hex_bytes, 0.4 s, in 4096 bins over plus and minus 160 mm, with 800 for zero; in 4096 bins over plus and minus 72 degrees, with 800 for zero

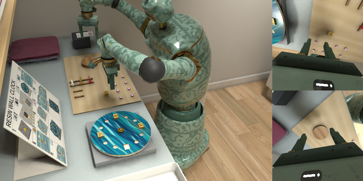R -276 657 1414, -1 100 0, 100 1 -10, 80. L -116 710 992, 2 100 -1, -31 1 95, 44. Base. Camera 820, 0 60 80, 100 -1 0

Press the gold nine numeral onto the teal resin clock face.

80080080080080080045D8A3AA7A178008008009A1800800800
